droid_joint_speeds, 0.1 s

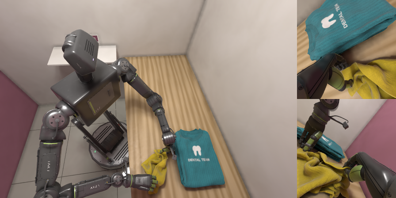R joints 47 50 -78 101 -21 -19 86, 548 -123 83, 48 31 -82, 70 44 57, 0, tips 14 50 120, 22 58 126, 3 56 124, -13 51 122, -28 53 109. L joints 46 12 -50 76 31 -97 91, 523 69 28, -26 -37 -89, -60 -66 45, 44, tips 15 -17 124, 21 -76 125, 4 -76 125, -12 -77 122, -27 -79 109. Torso joints 462. Base. Camera 510 -233 1020, -27 50 -82, 82 57 7

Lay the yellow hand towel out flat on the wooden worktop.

[0.00, 0.00, 0.00, 0.00, 0.00, 0.00, 0.00, 1.00, 0.000, 0.000, 0.000, 0.000, 0.000, 0.000, 0.000, 0.000, 0.000, 0.000, 0.000, 0.000, 0.000, 0.000, 0.000, -0.01, -0.01, -0.01, 0.02, -0.01, -0.01, 0.02, 0.54, 0.000, 0.000, 0.000, 0.000, 0.000, 0.000, 0.000, 0.000, 0.000, 0.000, 0.000, 0.000, 0.000, 0.000, 0.000, 0.000, 0.000, 0.000, 0.00]
